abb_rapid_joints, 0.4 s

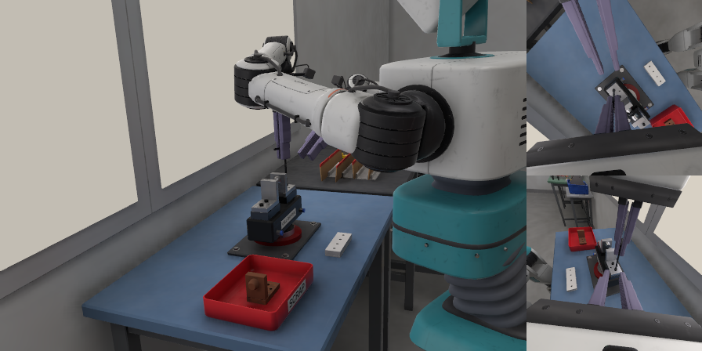R joints 67 44 -56 82 -63 74 -59, 531 -99 1050, 0 82 -58, 100 -1 0, 24. L joints 100 -2 -86 53 -84 99 -42, 539 -18 1065, -1 0 -100, -99 12 1, 4. Torso joints 392. Base. Camera -344 812 1355, 73 -63 -27, -66 -75 -6
T_ROB_R: MoveAbsJ [66.9,44.0,-56.5,82.4,-62.7,74.1,-59.2], vmax, fine, tool0;
T_ROB_R: g_MoveTo 23.7;
T_ROB_L: MoveAbsJ [100.3,-1.5,-86.0,52.6,-83.7,99.3,-42.0], vmax, fine, tool0;
T_ROB_L: g_MoveTo 4.2;
Set_torso [392.0];
Set_base [0.0,0.0,0.0];

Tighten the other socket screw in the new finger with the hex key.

T_ROB_L: MoveAbsJ [101.1,-2.2,-87.2,52.5,-82.3,98.4,13.0], vmax, fine, tool0;
T_ROB_L: g_MoveTo 0.4;
